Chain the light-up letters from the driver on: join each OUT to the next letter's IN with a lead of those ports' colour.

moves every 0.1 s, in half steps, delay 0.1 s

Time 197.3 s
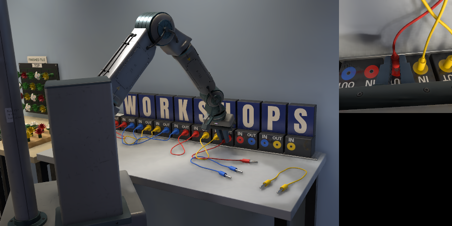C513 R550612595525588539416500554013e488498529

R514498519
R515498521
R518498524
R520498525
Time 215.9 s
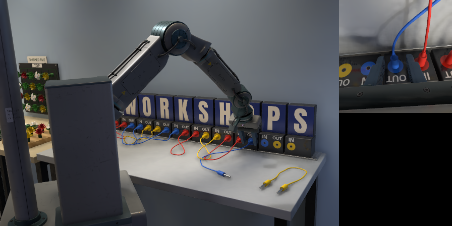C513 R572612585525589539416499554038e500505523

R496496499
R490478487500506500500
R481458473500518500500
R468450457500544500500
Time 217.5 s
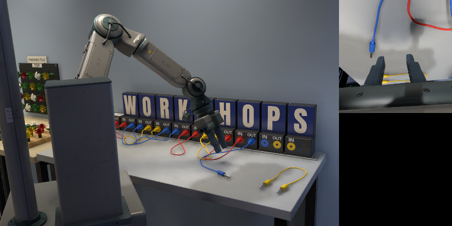C513 R539603545537589473561499579038e445500556

R469508470499534502500e486518518
R483504483499516502500
hold
hold
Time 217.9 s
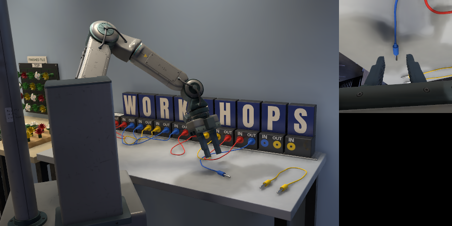C513 R532604538527589464580499560038e442504560

hold
R511516489498502499500
R521536478
R528556472496504499500
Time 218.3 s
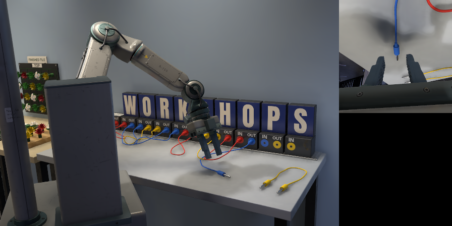C513 R533606537527589463581500559038e443505561

R526562474498504499500
R514554482498504499500
R506538491
R501518498
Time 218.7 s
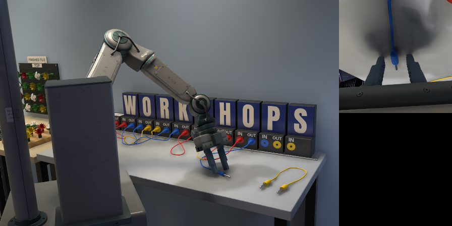C513 R537618532526588461582501557038e452511564

hold
hold
R500504500500500500463
hold
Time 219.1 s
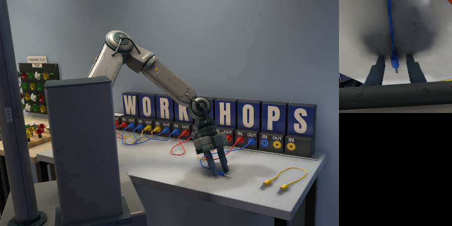C513 R537619532527588461582500557035e453513565

hold
hold
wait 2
R502480501500492500500
R509458506500480500500
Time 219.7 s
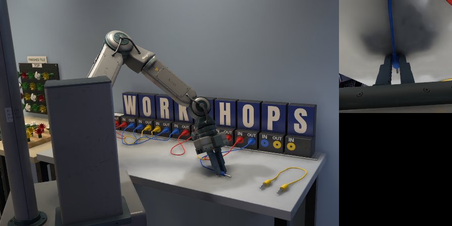C513 R538619533527588461582500557013e453513565

R525440514500458500500
R537440526500436500500
R554452537500422500500
R563466542501418498500
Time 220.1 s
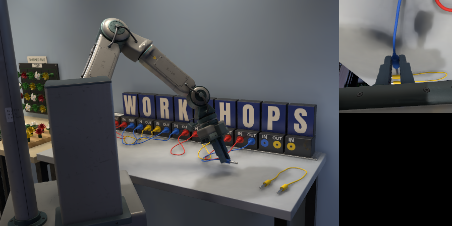C513 R543608536538588472559500581013e451502557

R569480549503416499500
R568490551503416499500
R566496550503418499500e593472401
R563502553501420498500e593488406
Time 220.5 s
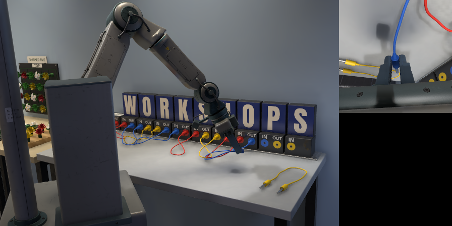C513 R556605546547588497505501600013e464491539

R558506553501420498500e597502407
R557508553501420498500e599514408
R552512553503422499500e599526412
R548516553502424501500
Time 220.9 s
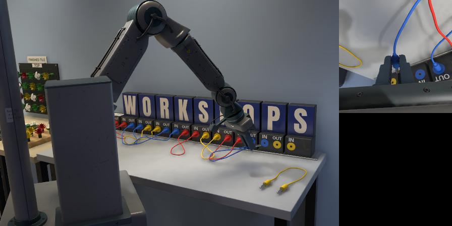C513 R568607556542588522452501588013e483491522

R538518550502432501500
R531520542502446501500
R523520535502464501500
R517518528500480500500
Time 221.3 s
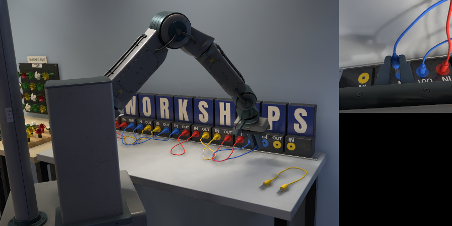C513 R576610565528588538419500559013e499499510

R508512518500490500500
hold
hold
hold
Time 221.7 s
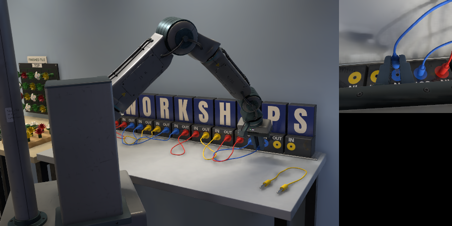C513 R577612568526588540416500554013e504503509

R500500500
R501500503
R505500509
R509500514500502500500
R512500518
